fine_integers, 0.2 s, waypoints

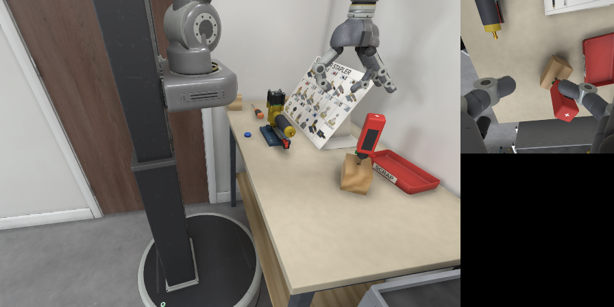R 453 -137 1089, -1 1 -100, 95 -30 -1, 56, tips 0 -41 164, 30 122 159, 0 38 166, -30 123 159. Base. Camera -32 -681 1295, 22 81 -54, 96 -28 -1
45331,-13745,108862,-25237,-18493,74,5568,0,-4062,16373,3034,12207,15936,0,3836,16602,-3034,12298,15859,0,0,0

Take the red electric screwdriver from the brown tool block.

46719,-18363,108453,-26822,-16586,-54,5587,0,-4056,16423,3034,12599,15545,0,3869,16610,-3034,12536,15627,1,0,2
